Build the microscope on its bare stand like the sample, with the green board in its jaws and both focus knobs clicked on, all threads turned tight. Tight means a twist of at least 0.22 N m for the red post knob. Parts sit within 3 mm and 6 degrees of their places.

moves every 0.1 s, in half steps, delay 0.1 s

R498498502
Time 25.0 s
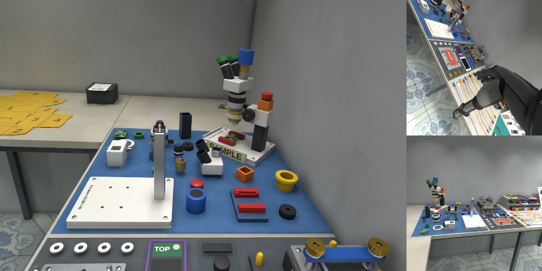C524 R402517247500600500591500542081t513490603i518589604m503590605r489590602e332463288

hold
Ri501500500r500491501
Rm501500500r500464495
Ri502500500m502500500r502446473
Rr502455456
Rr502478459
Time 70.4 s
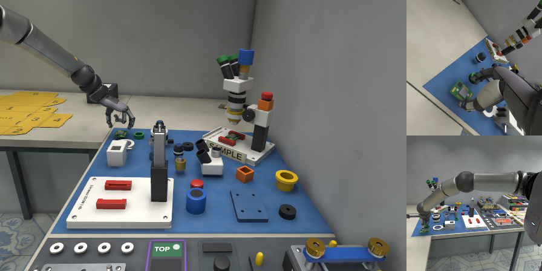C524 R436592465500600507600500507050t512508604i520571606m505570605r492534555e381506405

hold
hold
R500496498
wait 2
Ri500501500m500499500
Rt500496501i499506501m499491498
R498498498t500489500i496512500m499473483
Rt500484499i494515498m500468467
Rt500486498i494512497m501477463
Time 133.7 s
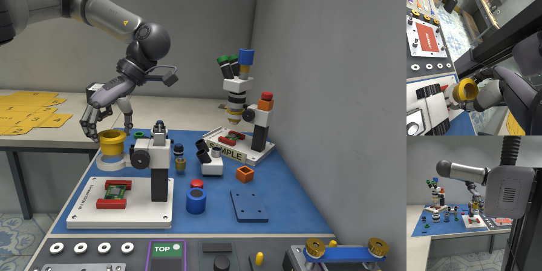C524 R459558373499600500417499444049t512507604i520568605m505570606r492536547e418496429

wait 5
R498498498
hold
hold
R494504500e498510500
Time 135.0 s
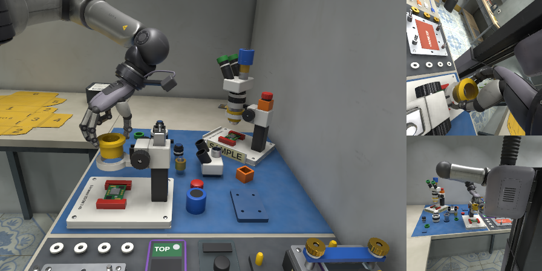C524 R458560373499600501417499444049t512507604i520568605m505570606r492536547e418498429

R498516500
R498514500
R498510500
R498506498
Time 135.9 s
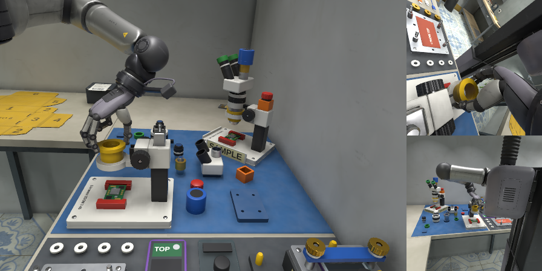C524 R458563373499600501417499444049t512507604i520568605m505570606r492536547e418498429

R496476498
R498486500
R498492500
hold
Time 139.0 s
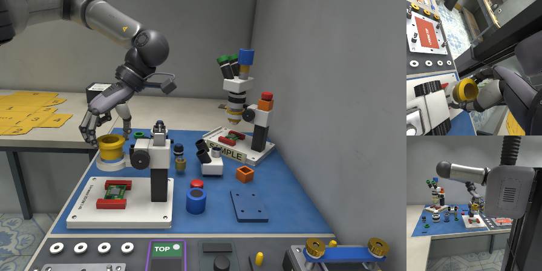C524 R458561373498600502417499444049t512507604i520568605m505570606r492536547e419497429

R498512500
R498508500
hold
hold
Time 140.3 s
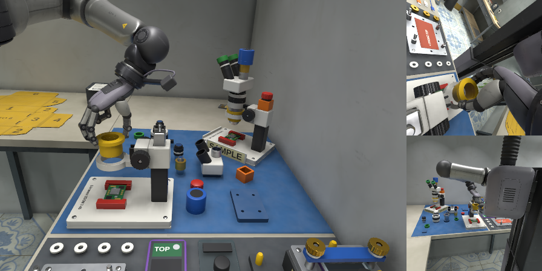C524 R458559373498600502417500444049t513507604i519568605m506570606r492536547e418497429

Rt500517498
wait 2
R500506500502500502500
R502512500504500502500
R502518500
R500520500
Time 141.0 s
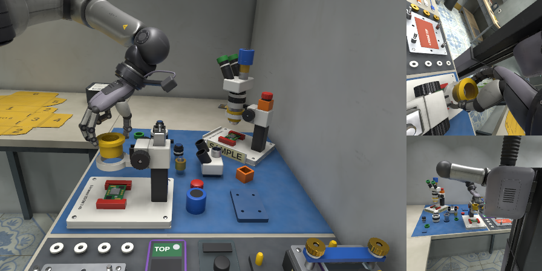C524 R458560373497600504417500444049t513507604i519568605m506570606r492536547e420497429

R498518500
R498514500
R498510500
hold
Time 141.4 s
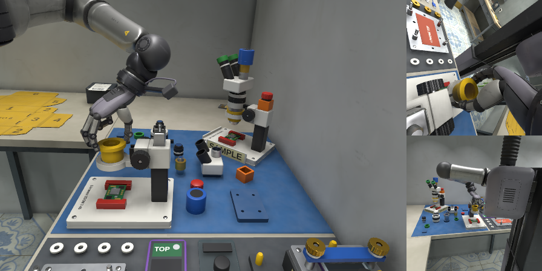C524 R458563374497600504417500444049t512507604i519568605m506570606r492536547e420498429

hold
hold
R498490500
R498478500
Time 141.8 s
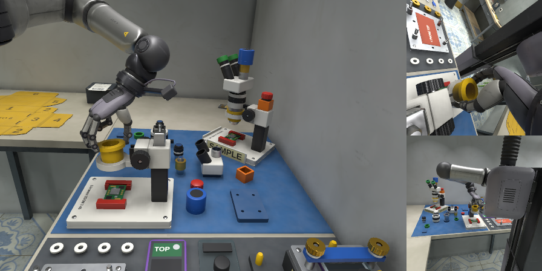C524 R458563374497600504417500444049t511507604i519568605m506570606r492536547e420498429

R498472500
R496476500
R496484500
hold
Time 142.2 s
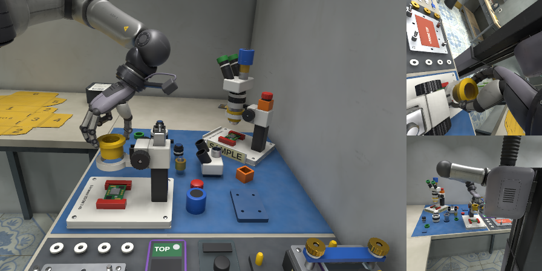C524 R458560374497600504417500444049t512507604i519568605m506570606r492536547e419496429

hold
hold
R500504498502500502500
R500510498502500504500
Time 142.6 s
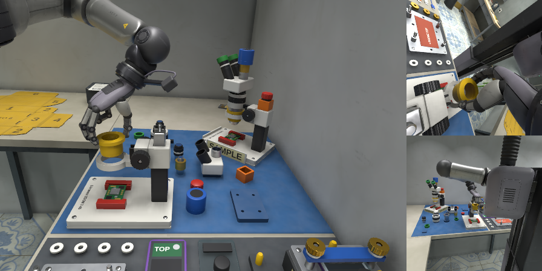C524 R458559374497600504417500444049t512507604i519568605m506570606r492536547e420496429

R500516498
R500520500502500504500
R498518500e506518502
R498514500e504514502
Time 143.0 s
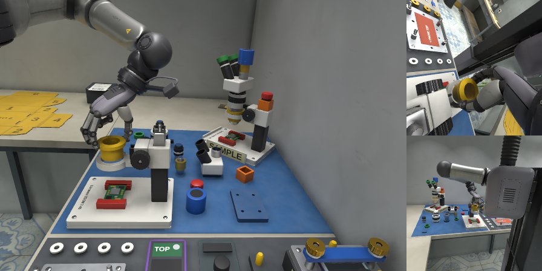C524 R458562374494600506417499444049t512507604i519568605m506570606r492536547e422497429

R498508500
hold
Rt501517499i500494500m499489498
hold
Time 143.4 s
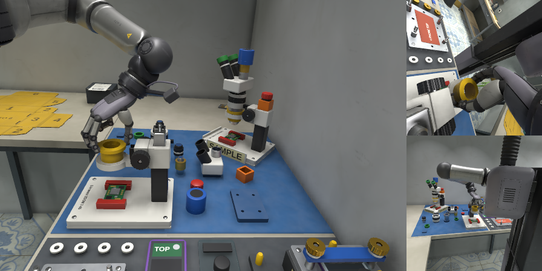C524 R458563374494600506417499444049t512507604i519568605m506570606r492536547e422498429

hold
R498508498
R498516498
R498524496
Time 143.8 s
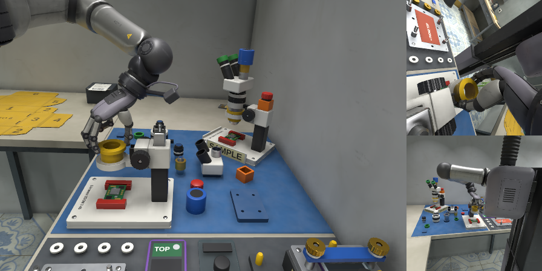C524 R458565373494600506417499444049t513507604i520568605m505570606r492536547e423499429

R498526496
R498520498
hold
R498504500
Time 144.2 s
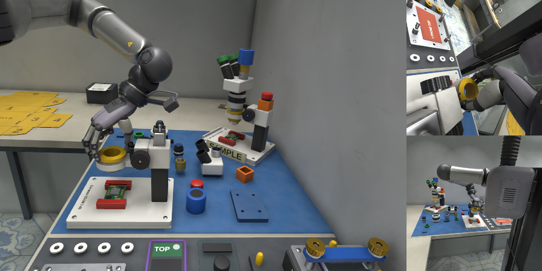C524 R458568373494600506417499444049t512507604i520568605m505570606r492536547e423501429

hold
hold
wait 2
R498500500498500498500
hold
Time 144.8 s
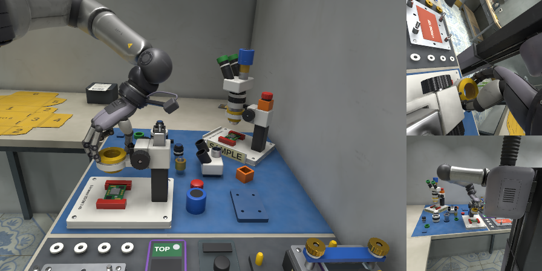C524 R458568373495600506417499444049t512507604i520568605m505570606r492536547e423501429

R498502500496500496500
R498504500t500513499i500495499m500492498
R498504500498500496500t500504500i500498500m500497500
Rt500499500i500501500m500501500
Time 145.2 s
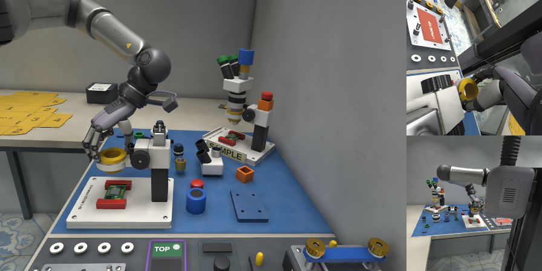C524 R458569373497600504417499444050t512507604i520568605m505570605r492536547e422501429

R498502500t500498500i500502500m500502500
Rt500497500i500504500m500503500
Rt501496500i500505500m500504500
Rt501495500i500506500m500504500r500499504
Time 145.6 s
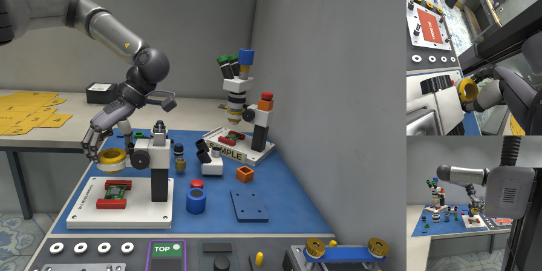C524 R458569373497600504417500444056t512504604i520572605m505573606r492536547e421501429

hold
R498496500t501504500i500497500m500496499r500498508
R498482498t501507500i500497500m500497499
R500466498t501513500i500494500m500495499r500500502
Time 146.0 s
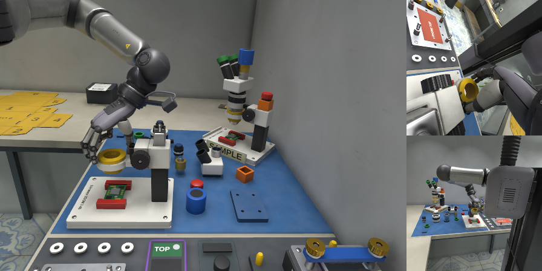C524 R458569373497600504417500444056t513504604i520573605m505573605r492534554e421501429

R508446496500498500500t501517499i499492500m500493499r500500498e496476500
R518430495500492500500t501516498i499491499m500491499e500474498
R542414492500478500500t499495500i500502500m500501501r500500502
R566404490500464498500t499489501
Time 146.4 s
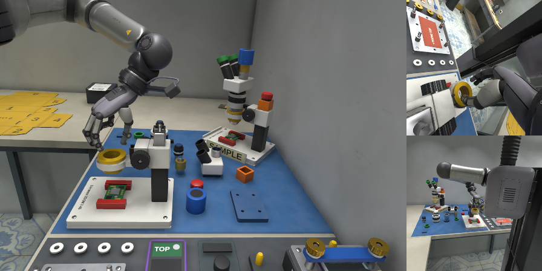C524 R461558373497600504420500440034t513519603i519565605m505566604r492534553e421497429

R590408493500450498500
R608416498500440498500
R625436507500432498500
R635454517498424496500e543486488
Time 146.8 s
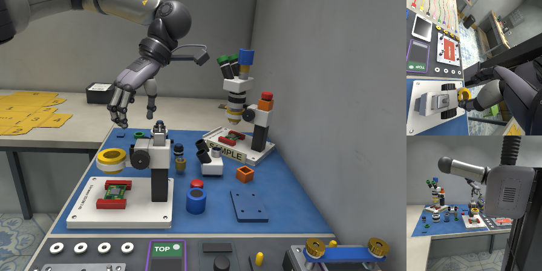C524 R478545372496600503442500419051t512508605i520571605m505571605r492534555e427490427

R642480528500420496500e544498490
R642504540500418496500
R639530553500416496500
R634554565500416496500
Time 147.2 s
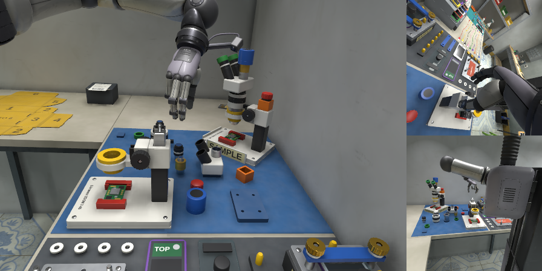C524 R501543377497600501484501401051t512507605i520571605m505571605r492534555e434490425

R626576575500420496500
R617594582502424496500
R605608585502430496500e546560490
R593618585502434496500e545572488
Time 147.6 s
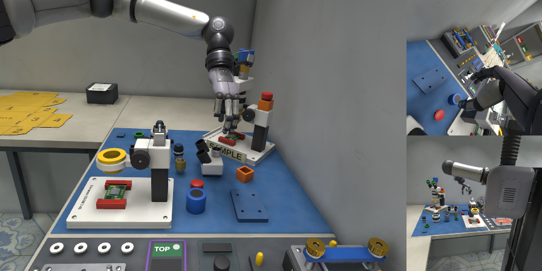C524 R522557389498600499527500404051t512507605i520571605m505571605r492534555e442496423

R579626586502440496500
R566628581504448496500
R548616570504460498500
R533598554504474498500
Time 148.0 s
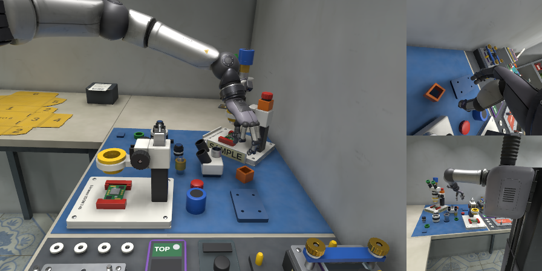C524 R534577403499600499555500417051t512507605i520571605m505571605r492534555e449509420

R520574535502486498500
R509552522
R505532510
R500518506
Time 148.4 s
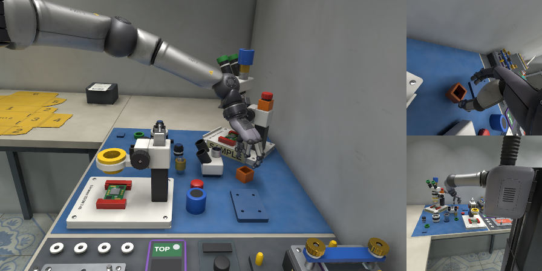C524 R537587408500600500561500420051t512507605i520571605m505571605r492534555e452516417

hold
R498502500
hold
hold
R498514498
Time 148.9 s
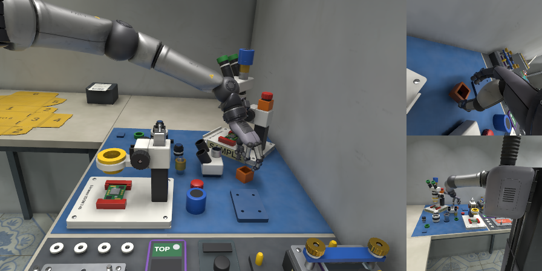C524 R538588408500600500561500420051t512507605i520571605m505571605r492534555e452517417

R498528500
R498540500
R498540500t500504500i500496500m500496500
R498534498t500512500i500488500m500488500
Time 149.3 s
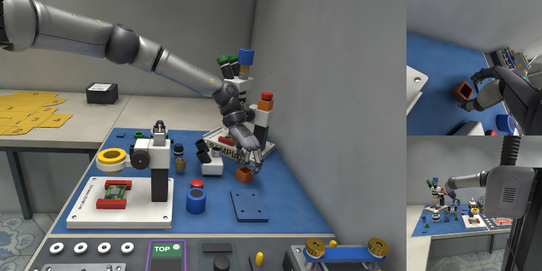C524 R538593408500600500560500420051t512507605i520571605m505571605r492534555e453521415

R498522500m500488500
R498512500t500501500i500499500m500499500
Rt501505499i500498499m500498499r500500499
Rt501511498i500496499m500495498r500500497
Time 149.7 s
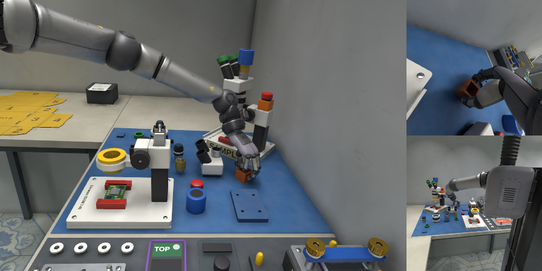C524 R538597408500600500560500420036t512515605i520563606m505563606r492534555e454523414

Rt501517496i499491498m500491497
hold
Ri499491499m499491498r500500498
Rr500500498
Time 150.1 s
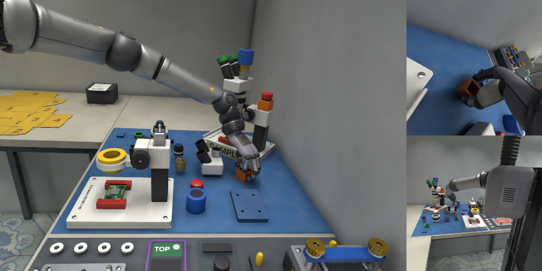C524 R538597408500600500560500420031t513518604i520562605m506562605r492534553e454523414

Rr500500498
R498490498t501515497m500492498r500500498
R496474498
R490452501500506500500r500500498e487476517
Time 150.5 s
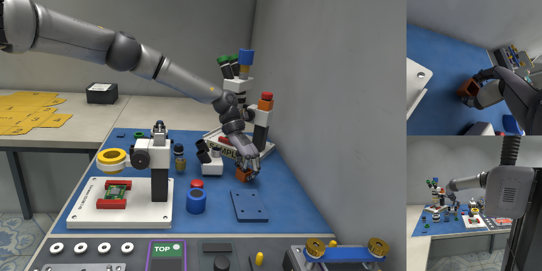C524 R538596408500600500560500420031t512517604i520561605m505561605r492534550e454522414

R478428503500516500500e477464525
R460414506500534500500
R442404507500550500500r500501499
R426404504500564500500
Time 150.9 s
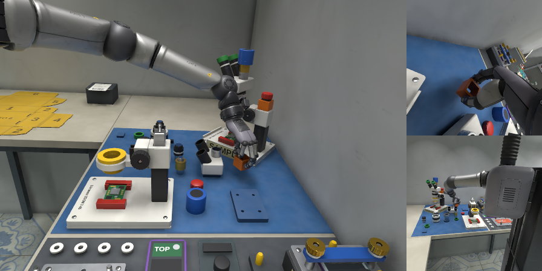C524 R533584409500600500548500412031t512517604i520561605m505561605r492534548e449515419

R416406499500574500500
R411412493500580500500
R409418487500584502500i499493498r500501499
R411424479500586502500e475460511
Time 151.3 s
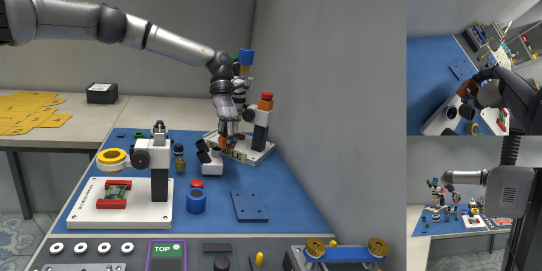C524 R519570409501600501507501400031t512517604i520561605m505561605r492535548e443506423

R412428473500588502500
R414430467500588502500
R418434460500588502500
R421438452498588502500
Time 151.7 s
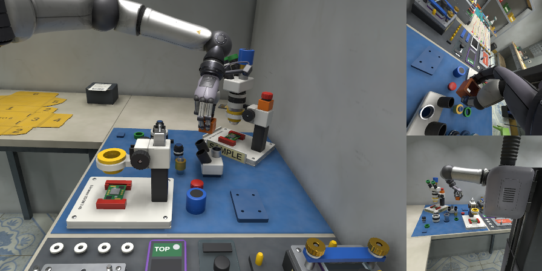C524 R505558404500600501459501409031t512517604i519561605m505561605r492536547e440499424

R425442446498588502500
R429444440500588502500e501442490
R432446432500586500500e507426482
R436450425500584500500e515422475
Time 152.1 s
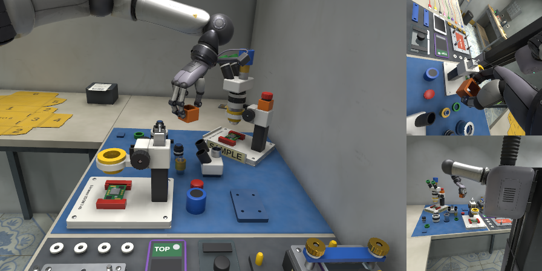C524 R494549395501600501421501439031t512517604i519561605m505561605r492536547e439490423

R442458421500580502500
R452466422500574502500
R462478430498564502500
R471488441498548500500
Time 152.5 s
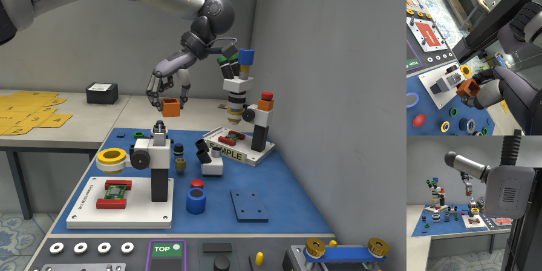C524 R486543382501600501402501478031t512517604i519561605m505561605r492536547e443481419

R480498455498530500500
R486504469500516500500
R493508480
R495508490
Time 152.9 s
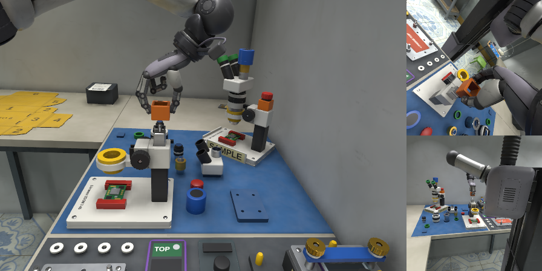C524 R483543376501600501400501492031t512517604i519561605m505561605r492536547e445480418

hold
hold
R498500500
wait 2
R498508500498498498500
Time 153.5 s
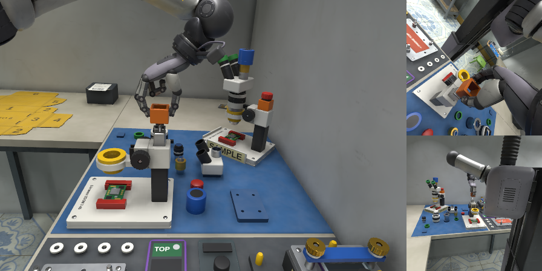C524 R483544376500600500400500492031t512517604i519561605m505561605r492536547e446481418

R496518498
R496526500
R496528500500498498500
R498526500
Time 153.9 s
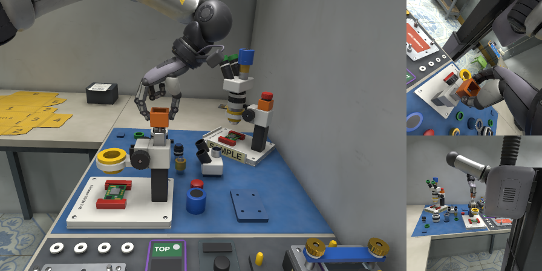C524 R483547376501600500400501491031t512517604i519561605m505561605r492536547e446483418

R498522498
R498518498
R498514500
R498508500
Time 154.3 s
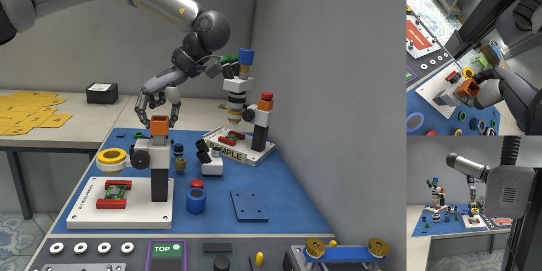C524 R483551376502600500400502490031t512517604i519561605m505561605r492536547e447484418

hold
hold
hold
R498504500500502500500
R498512500498506500500
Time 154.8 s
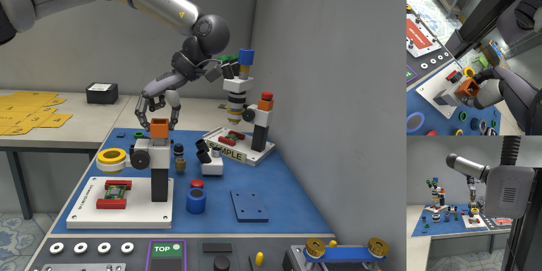C524 R483552376502600500400502490031t513517604i519561605m505561605r492536547e447484418

R498520500498508500500
R498524500498508500500
R498524500498506500500
R498520500t500512497i500495499m500494498
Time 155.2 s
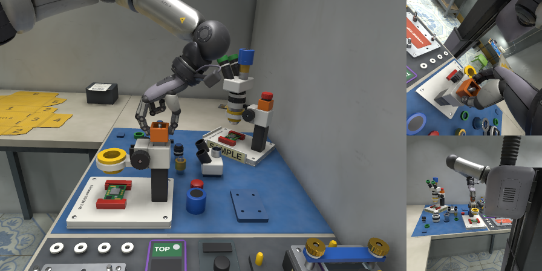C524 R483556376501600499400501494031t512517604i519561605m505561605r492536547e448486418

Rt500504500i500498500m500498500
Rt500499500i500501500m500501500
Rt500498500i500502500m500502500
Rt500497500i500504500m500503500
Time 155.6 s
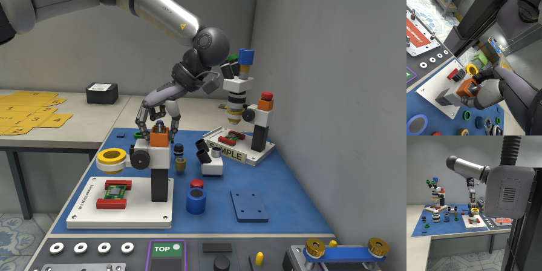C524 R483557376501600498400501495034t512515605i520562605m505562605r492536547e448487418

Rt500496500i500504500m500504500
hold
Rm500503500r500499503
R498496498t501497500i500503500m500504500r500499504
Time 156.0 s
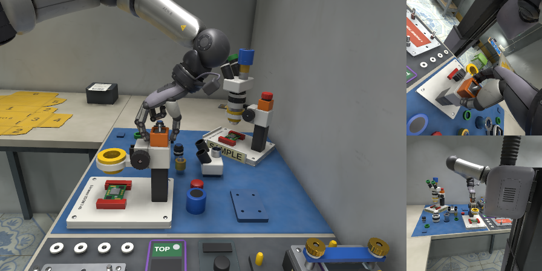C524 R483558376501600498400501495041t512512604i520566605m505566605r492536547e448487418

R498482500t501497500i500504500m500504500r500499504e498498500
R498462500t501498500i500503500m500502500r500499505e492488500
R498438500r500499504e486476501
R496420500r500499504e484466497
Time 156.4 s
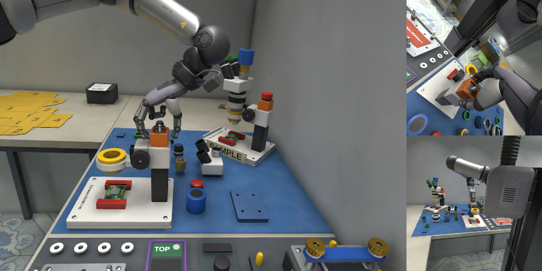C524 R483555376501600498400501495047t513509604i520569605m506569605r492534553e447486418

R496424500
R496438500
R498462500
hold
